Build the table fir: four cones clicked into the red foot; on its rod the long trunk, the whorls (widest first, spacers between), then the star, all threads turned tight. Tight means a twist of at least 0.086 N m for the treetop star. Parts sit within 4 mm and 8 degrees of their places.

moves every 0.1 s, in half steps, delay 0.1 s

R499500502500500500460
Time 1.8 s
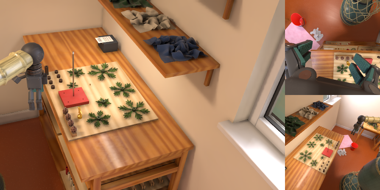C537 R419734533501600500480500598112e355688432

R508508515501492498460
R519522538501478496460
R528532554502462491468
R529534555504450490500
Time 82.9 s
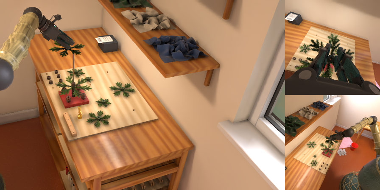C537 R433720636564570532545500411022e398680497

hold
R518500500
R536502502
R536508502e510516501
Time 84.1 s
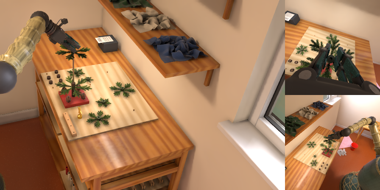C537 R441724636563570532545500411022e400684498

R500534500e511516499
R500568500e520530499
R502592501500498500500e523536501
R500600500e524538503
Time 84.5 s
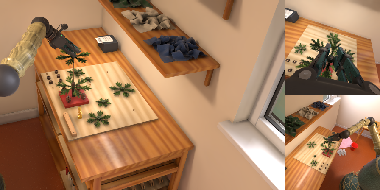C537 R441734636563570532545500411022e402687498

R497602500e524540506
R498602499e525542508
R498602499e525544508
R497600500e525544511
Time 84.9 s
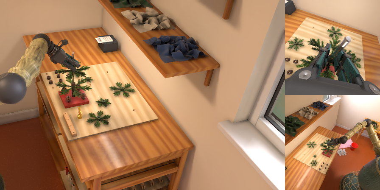C537 R441756636563570532546500411022e407695499

R499586502e522542511
R499564502e516532509
R497536500e509518505
hold
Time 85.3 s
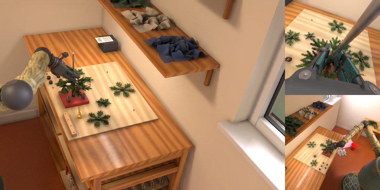C537 R441773636563570532546500411022e412704501

hold
hold
R500500500
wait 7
R500500500500500500516
hold
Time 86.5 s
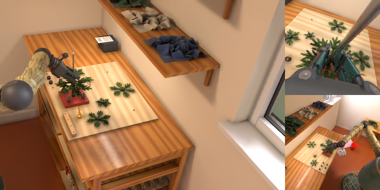C537 R441773636563570532546500411022e412705501

hold
hold
hold
hold
R478478491
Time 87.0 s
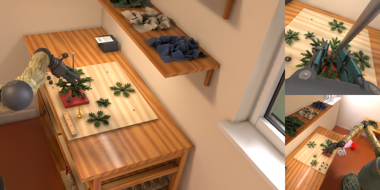C537 R441773636563570532546500411038e412705501

R458458481
R449452482500502500500e482468484
R446468492499504502500e489476498
R434492514499506502500e495476533
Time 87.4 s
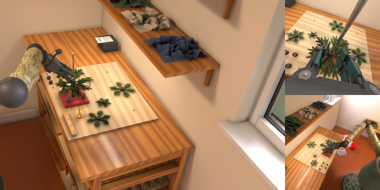C537 R432765633563570532545500411038e409699498

R416512535499510502500e503478569
R409530555498510499500e509484601
R415542569498508499500e510494618
R430554580e511506624
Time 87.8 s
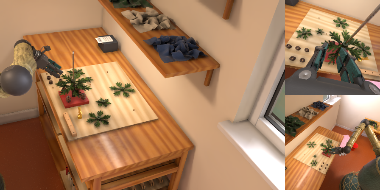C537 R415769641565570528539500408038e410695511

R447560584500504500500e511520624
R476566588e512534617
R501570589500502500500e509542604
R528570583e510550586
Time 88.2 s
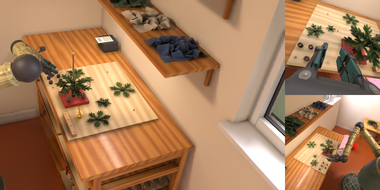C537 R406783660566571526537499407038e412699538

R543566575e510554567
R540558554e509548548
R528548532e507536528
R514528512
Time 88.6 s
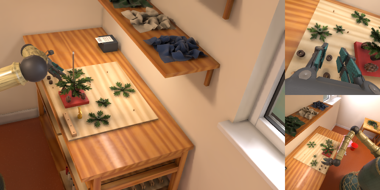C537 R413796674566571525536499407038e413710554

R506508502
hold
hold
hold
hold
